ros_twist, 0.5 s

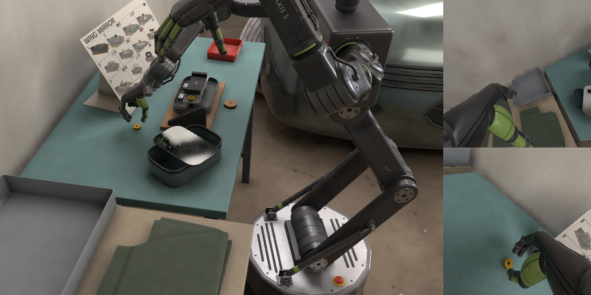R 644 -83 867, -1 -1 -100, 96 -26 -1, 33, tips 15 23 125, 24 71 125, 6 71 125, -10 40 66, -21 39 60. L 459 382 1353, 0 0 -100, -100 0 0, 96, tips 15 12 123, 21 -106 124, 4 -106 125, -13 -107 122, -28 -104 102. Base. Camera 480 1217 1791, -7 -77 -63, -100 9 1

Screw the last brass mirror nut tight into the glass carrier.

right_twist: {linear: {x: -0.001, y: -0.001, z: -0.035}, angular: {x: 0.00, y: 0.00, z: 0.00}}
right_gripper: {position: 0.033}
right_thumb: {thumb_x: 0.000, thumb_y: 0.000, thumb_z: 0.000}
right_index: {index_x: 0.000, index_y: 0.000, index_z: 0.000}
right_middle: {middle_x: 0.000, middle_y: 0.000, middle_z: 0.000}
right_ring: {ring_x: 0.000, ring_y: 0.000, ring_z: 0.000}
right_little: {little_x: 0.000, little_y: 0.000, little_z: 0.000}
left_twist: {linear: {x: 0.000, y: 0.000, z: 0.000}, angular: {x: 0.00, y: 0.00, z: 0.00}}
left_gripper: {position: 0.096}
left_thumb: {thumb_x: 0.000, thumb_y: 0.000, thumb_z: 0.000}
left_index: {index_x: 0.000, index_y: 0.000, index_z: 0.000}
left_middle: {middle_x: 0.000, middle_y: 0.000, middle_z: 0.000}
left_ring: {ring_x: 0.000, ring_y: 0.000, ring_z: 0.000}
left_little: {little_x: 0.000, little_y: 0.000, little_z: 0.000}
cmd_vel: {linear: {x: 0.000, y: 0.000}, angular: {z: 0.000}}
